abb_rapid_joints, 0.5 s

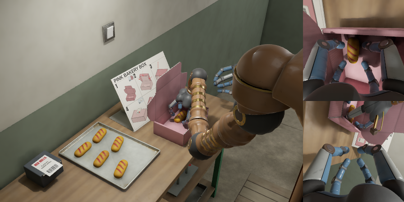R joints 84 41 -86 104 75 -57 4, 724 -300 1001, 57 60 -56, 79 -20 58, 42, tips 0 -31 179, 30 0 179, 0 30 179, -30 0 179. L joints -12 32 -27 78 1 -95 103, 746 -72 882, 29 6 -95, -38 -91 -17, 79, tips 0 49 179, 49 0 179, 0 -49 179, -54 0 179. Torso joints 460. Base. Camera -320 846 1936, 68 -46 -57, -56 -83 0
T_ROB_R: MoveAbsJ [83.9,40.6,-86.2,103.8,75.5,-56.9,4.3], vmax, fine, tool0;
T_ROB_R: g_MoveTo 41.7;
T_ROB_R: Set_thumb [0.0,-31.3,178.8];
T_ROB_R: Set_index [30.1,0.0,178.6];
T_ROB_R: Set_middle [0.0,30.1,178.6];
T_ROB_R: Set_ring [-30.0,0.0,178.6];
T_ROB_L: MoveAbsJ [-12.2,31.9,-26.8,77.7,1.0,-94.6,103.4], vmax, fine, tool0;
T_ROB_L: g_MoveTo 78.9;
T_ROB_L: Set_thumb [0.0,49.3,178.7];
T_ROB_L: Set_index [49.4,0.2,178.7];
T_ROB_L: Set_middle [0.0,-49.2,178.7];
T_ROB_L: Set_ring [-54.0,0.4,179.4];
Set_torso [460.4];
Set_base [0.0,0.0,0.0];

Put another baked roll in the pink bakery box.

T_ROB_R: MoveAbsJ [83.9,40.6,-86.2,103.9,75.4,-56.9,4.4], vmax, fine, tool0;
T_ROB_R: g_MoveTo 42.0;
T_ROB_R: Set_thumb [0.0,-31.3,178.0];
T_ROB_R: Set_index [30.4,0.0,178.7];
T_ROB_R: Set_middle [0.0,30.4,178.7];
T_ROB_R: Set_ring [-30.4,0.0,178.7];
T_ROB_L: MoveAbsJ [-9.8,26.4,-29.0,95.9,-7.2,-103.4,102.4], vmax, fine, tool0;
T_ROB_L: g_MoveTo 79.1;
T_ROB_L: Set_thumb [0.0,49.4,178.5];
T_ROB_L: Set_index [49.5,0.2,178.7];
T_ROB_L: Set_middle [0.0,-49.3,178.7];
T_ROB_L: Set_ring [-49.8,0.4,178.8];
Set_base [0.1,0.0,0.0];
